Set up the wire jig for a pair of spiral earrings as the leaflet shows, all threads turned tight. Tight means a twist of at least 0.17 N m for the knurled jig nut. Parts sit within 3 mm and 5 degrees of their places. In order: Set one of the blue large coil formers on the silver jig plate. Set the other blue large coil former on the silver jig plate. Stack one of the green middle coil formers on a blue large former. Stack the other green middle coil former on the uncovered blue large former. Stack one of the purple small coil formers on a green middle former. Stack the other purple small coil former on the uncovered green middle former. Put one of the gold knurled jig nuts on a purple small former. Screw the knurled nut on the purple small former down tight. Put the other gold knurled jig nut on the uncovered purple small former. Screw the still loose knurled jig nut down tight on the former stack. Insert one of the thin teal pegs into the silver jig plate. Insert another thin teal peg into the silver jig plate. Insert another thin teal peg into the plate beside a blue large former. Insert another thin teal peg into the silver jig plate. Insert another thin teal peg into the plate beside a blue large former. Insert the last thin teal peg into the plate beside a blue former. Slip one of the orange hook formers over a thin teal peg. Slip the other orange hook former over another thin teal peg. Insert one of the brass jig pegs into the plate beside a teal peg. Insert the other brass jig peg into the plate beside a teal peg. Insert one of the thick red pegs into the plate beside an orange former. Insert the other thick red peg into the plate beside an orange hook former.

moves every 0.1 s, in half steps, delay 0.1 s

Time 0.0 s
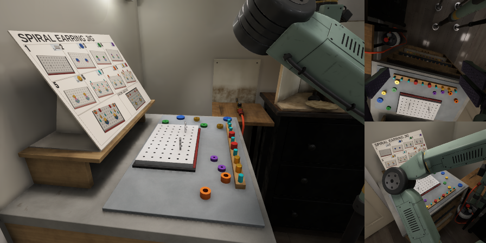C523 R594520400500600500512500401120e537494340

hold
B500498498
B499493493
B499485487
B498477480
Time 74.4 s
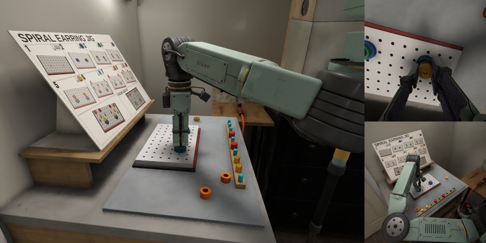C523 R499570383500600500500500400022e556524315

R500498500500596500512
R500498500500562500500
hold
hold
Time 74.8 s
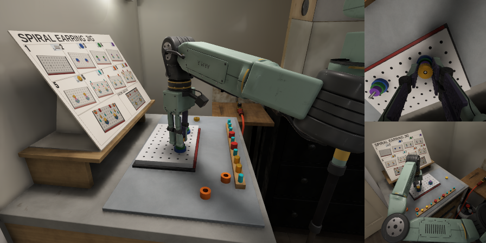C523 R499570383500600500438500421032e556526315

R500502500500492500500
R500500500500456500500
R500500500500416500500
R500500500500396500500
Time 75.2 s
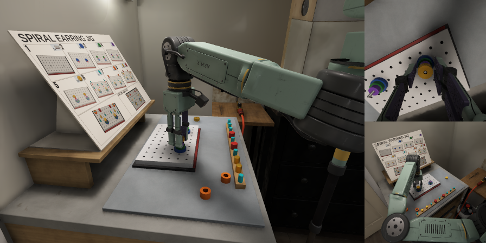C523 R499570383500600500450500414034e556525315

R500500500500390500500
R500500500500388500500
R502500499502386499500
R500500497500384500500
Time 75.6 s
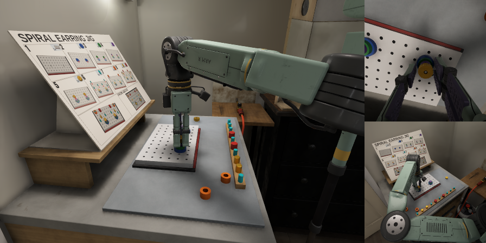C523 R499570383500600500536500407034e558518315

R500500500500388500500
R500500500500388500500e511462507
R500500500500388500500e507480502
R500498500500386500500e503498497
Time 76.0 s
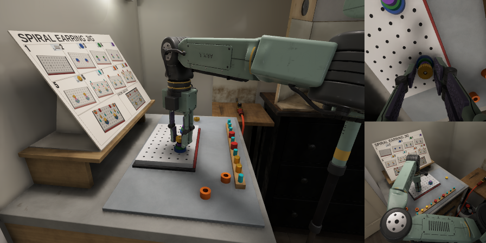C523 R499570383500600500593500464034e560512316

R498500501501388502500
R500500500500388500500e500500500
R502500499500386500500e500500500
R500500500500388500500e499504498
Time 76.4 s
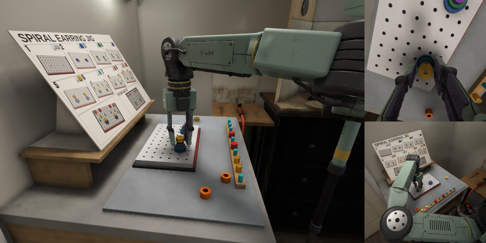C523 R499570383500600500589500546034e560512316

R500500500500388500500e498502501
R500500500500388500500e500496503
R500500500500388500500e497506500
R500498500500386500500
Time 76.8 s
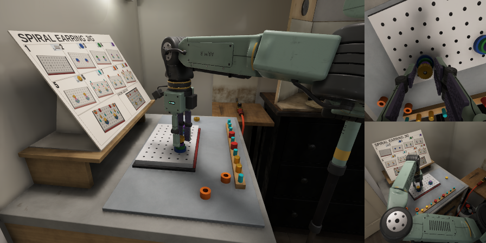C523 R499570383500600500525500597034e560512316

R500500500500388500500e498500501
R500500500500388500500e499506498
R500502500500388500500e498500501
R500500500500386500500e497502503
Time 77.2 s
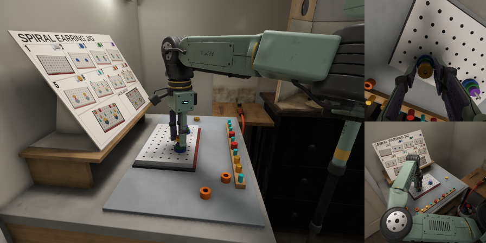C523 R499570383500600500446500584034e560512316

R500498500500386500500
R500500500500386500500e498500501
R500500500500388500500e497506500
R500502500500392500500
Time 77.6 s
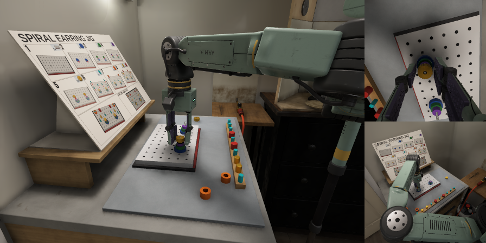C523 R499570383500600500404500527034e560511316

R500500500500404500500
R500498500500440500500
R500500500
hold
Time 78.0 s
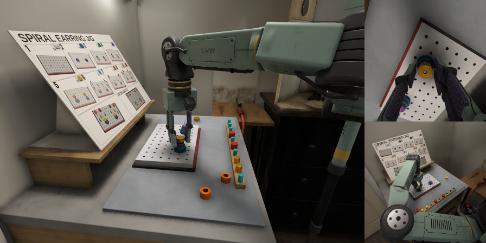C523 R499570383500600500407500462034e561508317

hold
R500500500500500500466
hold
R500500500
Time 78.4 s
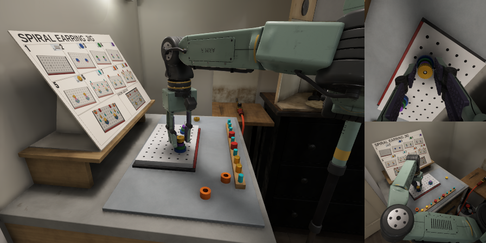C523 R499570383500600500408500461031e561508317

hold
hold
hold
hold
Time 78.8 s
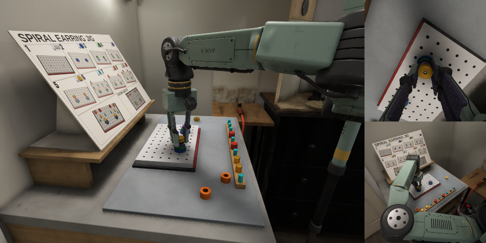C523 R499570383500600500408500461022e561508317

hold
R500498500500508500500
R500498500500544500500
R500498500500584500500e491532492
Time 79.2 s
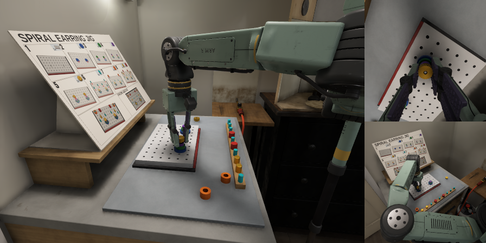C523 R499570383500600500406500466022e561509317

R500498500500606500500
R498498501500612500500
R498498501500614500500
R498498501500612500500
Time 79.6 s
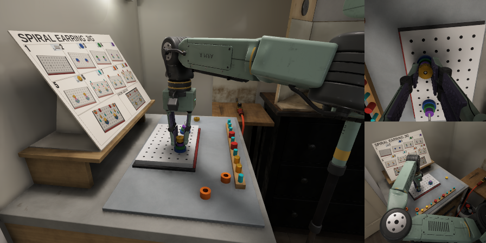C523 R499570383500600500405500532022e559515316

R500498500500612500500
R500498500500612500500
R500498500500612500500e489534499
R498498501500612500500
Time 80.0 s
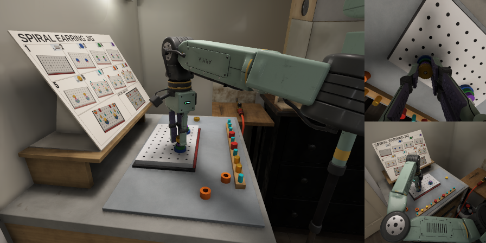C523 R499571383500600500470500595022e557523315

R498498501500612500500e498500501
R500498500500614500500e503490500
R500498500500614500500
R500498500500612500500e497510500
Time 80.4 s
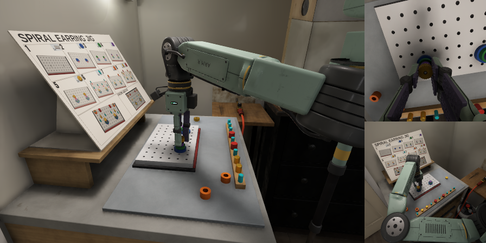C523 R499571383500600500542500591022e557524315

R500498500500614500500e501490502
R500498500500612500500
R500498500500612500500
R500498500500614500500e501492502
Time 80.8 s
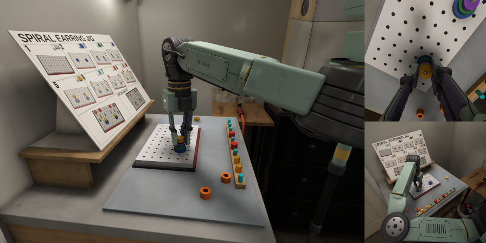C523 R499571383500600500598500521022e556526314

R500498500500614500500
R500498500500612500500
R500498500500612500500e500492503
R500498500500614500500e504482502
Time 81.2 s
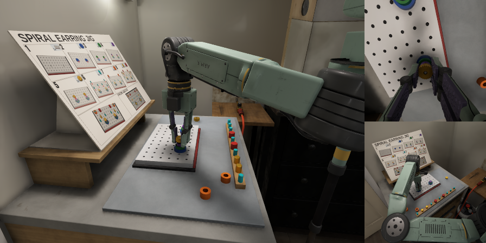C523 R499571383500600500581500441022e556524315

R500498500500612500500
R500498500500614500500e497508500
R500498500500612500500e501490502
R500498500500612500500
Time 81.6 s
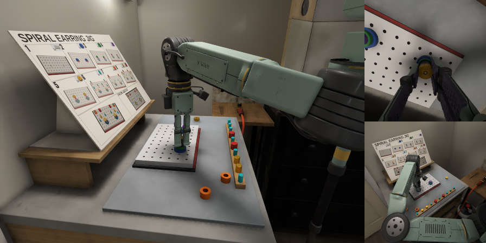C523 R499571383500600500510500401022e556524315

R500498500500608500500
R500498500500596500512
R500498500500560500500
R500498500500520500500
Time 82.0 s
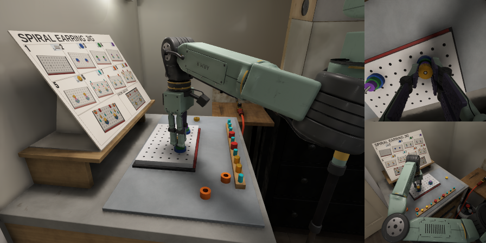C523 R499571383500600500446500416023e556527315

hold
R500500500500492500500
R500500500500456500500
R500500500500416500500
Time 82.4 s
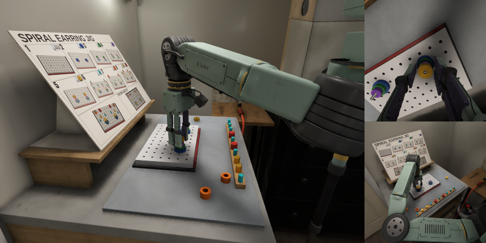C523 R499570383500600500443500418034e556526315

R500500500500394500500
R500500500500388500500e510464502
R500500500500386500500
R500498500500386500500
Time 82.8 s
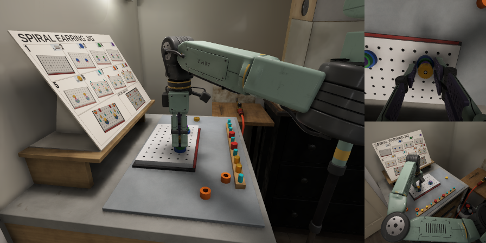C523 R499570383500600500516500401034e557520315

R500500500500386500500
R500500500500388500500
R500500500500388500500
R500500500501388502500
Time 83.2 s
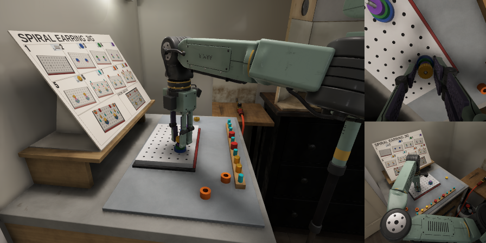C523 R499570383500600500578500438034e559515316

R500500500500386500500e503494500
R500498500500388500500e499504498
R500500500500388500500e499506498
R500500500500388500500e500500500
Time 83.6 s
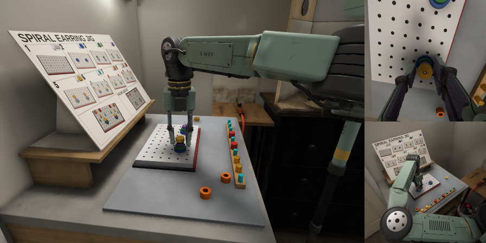C523 R499570383500600500599500516034e560512316

R500500500500388500500
R499500498500388500500e500500500
R502500499500386500500e499504498
R500500500500388500500e499510496
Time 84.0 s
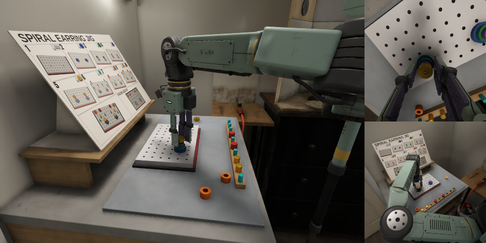C523 R499570383500600500554500584034e560511316

R500500500500388500500e497506500
R500500500500388500500
R500500500500388500500e500500500
R500500500500388500500
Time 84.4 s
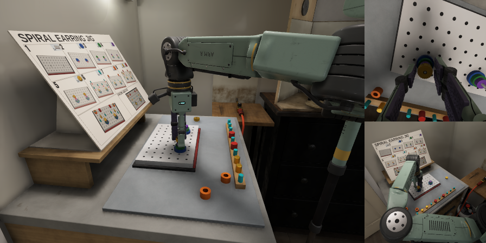C523 R499570382500600500464500593034e560512316

R500502500500386500500e497506500
R500498500500388500500e497506500
R501500502500388500500
R500500500500388500500e501490504
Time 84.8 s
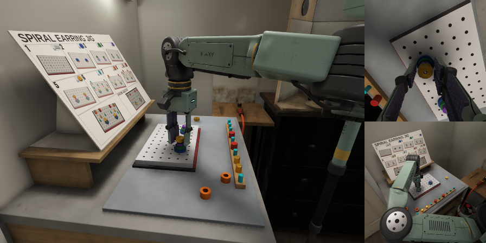C523 R499570383500600500411500545034e560512316

R500500500500392500500e497504500
R500500500500404500500
R500500500500442500500
hold
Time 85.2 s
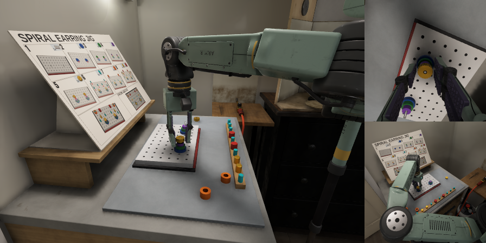C523 R499570383500600500407500464034e560510317

hold
hold
hold
R500500500500500500466
hold
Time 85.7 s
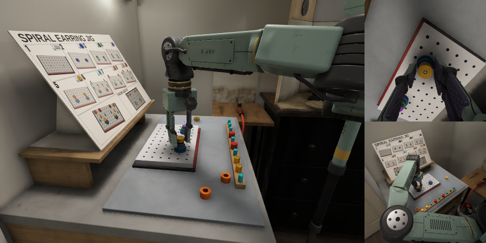C523 R499570383500600500408500461034e560510317

hold
hold
hold
hold
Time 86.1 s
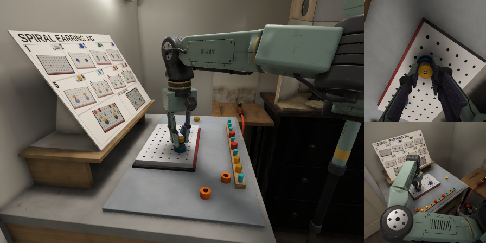C523 R499570383500600500408500461023e560510317

hold
hold
R500500500500508500500
R500500500500544500500
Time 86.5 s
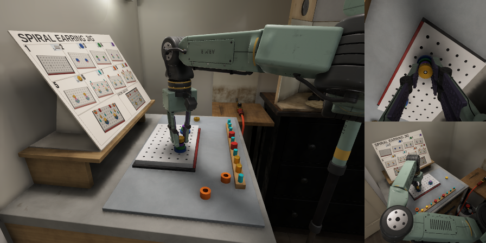C523 R499570383500600500407500462022e560510317

R500500500500584500500
R500500500500606500500
R500500500500612500500e488538495
R500500500500612500500
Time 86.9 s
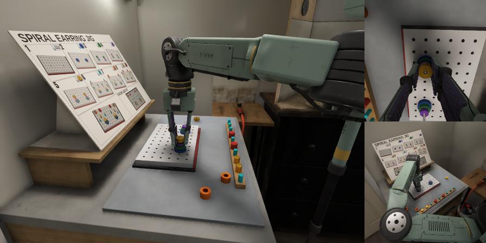C523 R499570383500600500405500532022e559516315

R500500500500612500500
R500500500500614500500
R498498501500614500500
R498498501500614500500
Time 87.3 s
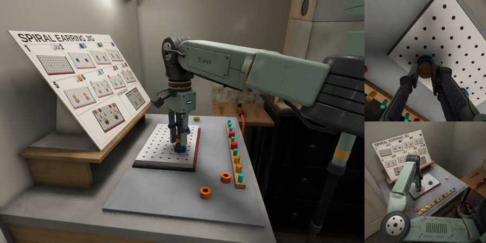C523 R499570383500600500460500592022e557522315

R498498501500614500500
R500498500500616500500e500500500
R500498500500614500500
R500498500500614500500
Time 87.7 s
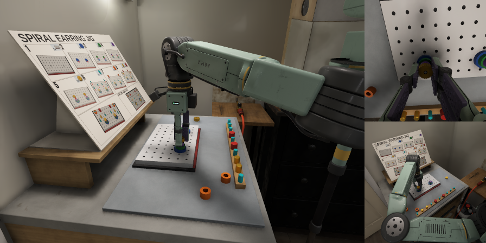C523 R499570383500600500532500595022e556524315

R498498501500610500500e501492502
R500498500500612500500e503484503
R500498500500612500500
R500498500500614500500e500500500
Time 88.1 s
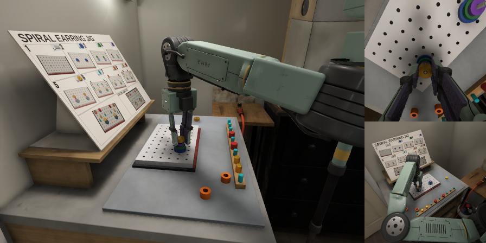C523 R499571383500600500595500531022e556524315

R500498500500614500500e503490500
R500498500500614500500
R500498500500614500500e497508500
R500498500500614500500e501490502
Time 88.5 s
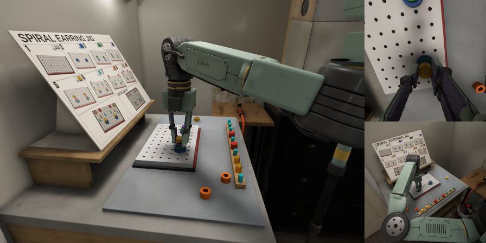C523 R499571383500600500587500450022e556525315

R500498500500614500500
R500498500500614500500
R500498500500614500500e501492502
R500498500500612500500
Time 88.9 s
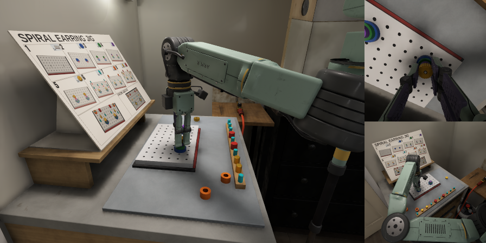C523 R499571383500600500531500405022e556525315

R500498500500612500500e498502501
R500498500500608500500
R500498500500598500512
R500498500500562500500
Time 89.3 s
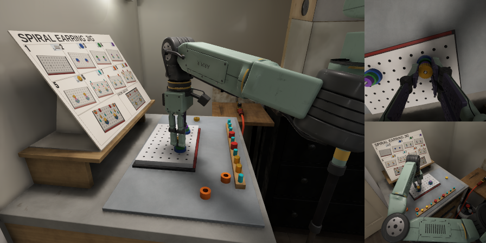C523 R499571383500600500453500412022e556525315

hold
hold
R500500500500494500500
R500500500500460500500
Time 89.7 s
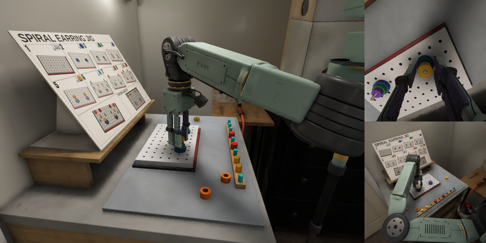C523 R499570383500600500438500421034e556527315

R500500500500424500500
R500500500500400500500
R500500500500392500500
R502500499500386500500
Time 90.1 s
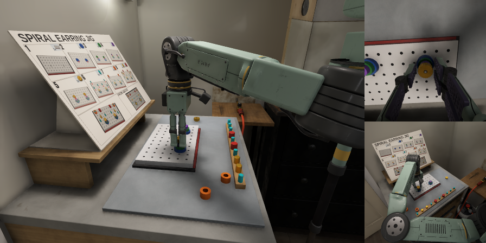C523 R499570383500600500491500400034e556524315

R500500500500386500500
R500500500502388499500
R499500498500390500500
R500500500500406500500
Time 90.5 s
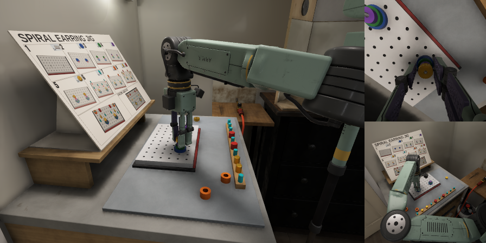C523 R499570383500600500575500434034e558517315

R500498500500424500500
R500500500500456500500
R500500500500482500500
hold
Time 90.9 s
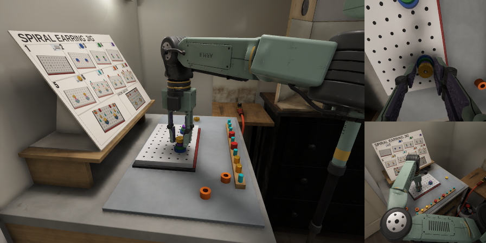C523 R499570383500600500594500465034e559514316

hold
R500500500500502500466
hold
hold
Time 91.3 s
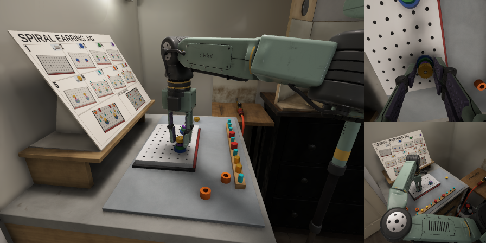C523 R499570383500600500594500465031e559514316

hold
hold
hold
hold
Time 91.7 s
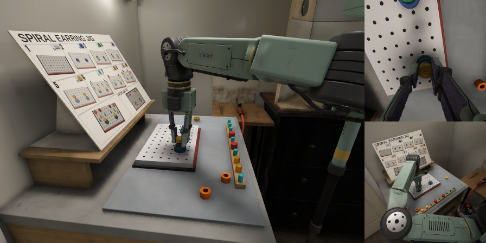C523 R499570383500600500594500465022e559514316

hold
R500500500500506500500
R500500500500532500500
R500500500500564500500
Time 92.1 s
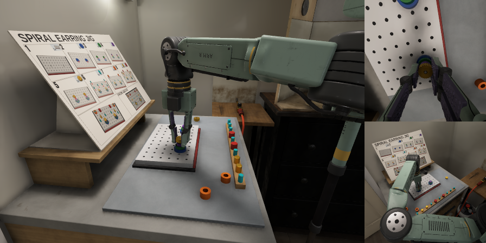C523 R499570383500600500590500456022e559515316

R500500500500588500500
R500500500500598500500
R500500500500582500500
R500500500500562500500
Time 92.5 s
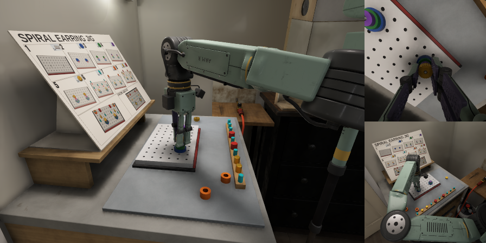C523 R499570383500600500550500414022e558519315

R500500500500560500500
R500498500500566500500
R500498500500560500500
R500498500500544500500
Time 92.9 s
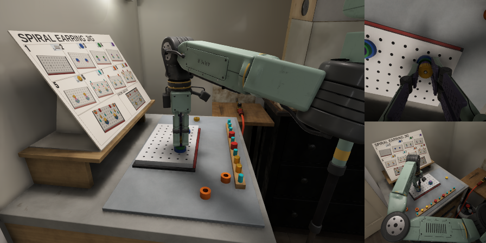C523 R499570383500600500503500400022e556523315

R500500500500526500500
hold
hold
R500500500500502500513
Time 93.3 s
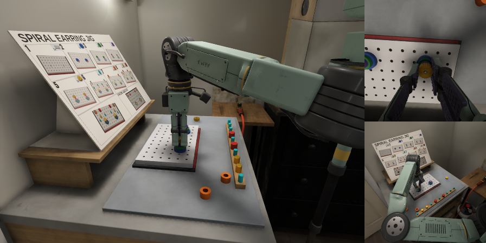C523 R499570383500600500492500400022e556524315

hold
hold
hold
R500496500
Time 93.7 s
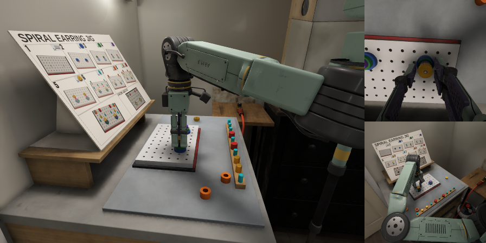C523 R499570383500600500491500400035e556524315

R500476500
R501456504500498500505
R507452530500488500500
R516462562500476500500
